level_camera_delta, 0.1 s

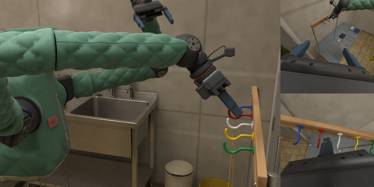R 254 293 803, 65 73 -21, 1 -28 -96, 0. L 67 112 1300, 35 49 -80, -94 20 -29, 110. Camera 1837, 0 29 96, 100 0 0

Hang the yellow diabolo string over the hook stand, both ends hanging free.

R502479513492491502501 L500500501500500500500
